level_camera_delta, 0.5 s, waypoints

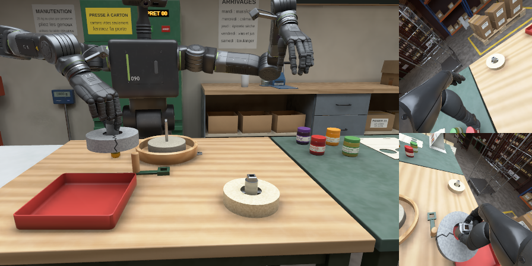R -227 158 644, 10 98 15, 81 0 -58, 10, tips 14 30 124, 15 65 125, 6 45 63, -10 43 56, -22 42 51. L 268 28 807, 0 100 0, -11 0 99, 96, tips 15 12 123, 21 -106 124, 4 -106 125, -13 -107 122, -28 -104 102. Camera 326, 0 27 96, 100 0 0

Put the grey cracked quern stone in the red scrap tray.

R456555409499515501490t506541479i509458476m500500500r500499500l500500500 L500500501
